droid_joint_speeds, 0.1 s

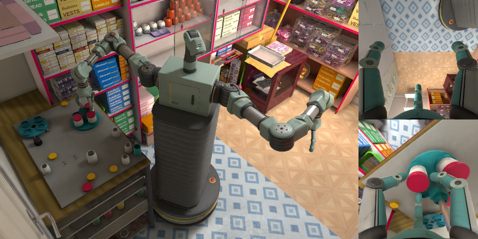R joints 80 127 -96 117 115 -89 19, 107 -603 97, 0 0 -100, 100 -4 0, 56, tips 0 -36 146, 30 19 146, -31 19 146. L joints 102 41 70 115 36 120 72, 50 607 244, 0 0 -100, 0 -100 0, 142, tips 0 82 147, 71 -41 147, -71 -41 147. Torso joints 354. Base. Camera 1146 337 1270, -67 -23 -70, -35 94 3

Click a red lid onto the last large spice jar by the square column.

[-0.16, 0.05, 0.35, 0.02, 0.27, -0.20, -0.16, 0.57, 0.000, -0.008, 0.011, 0.008, 0.000, 0.010, 0.000, 0.000, 0.000, 0.00, 0.00, 0.00, 0.00, 0.00, 0.00, 0.00, 0.00, 0.000, 0.000, 0.000, 0.000, 0.000, 0.000, 0.000, 0.000, 0.000, 0.000, 0.000, 0.000, 0.00]
